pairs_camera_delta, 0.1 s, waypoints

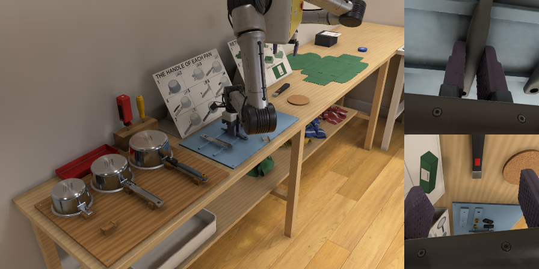R 429 -426 2018, -2 92 40, 91 18 -38, 94. L 136 -14 1670, 5 86 51, 71 -39 59, 16. Base. Camera 865, -4 -86 -51

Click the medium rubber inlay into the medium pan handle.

R: position x=+0 y=+0 z=+0 rotation rx=-0.1 ry=+0.4 rz=+0.2 | L: position x=-9 y=-23 z=-25 rotation rx=+0.0 ry=+0.0 rz=+0.0 grip=-3 | base forward=+0 left=+0 turn_left=+0.0
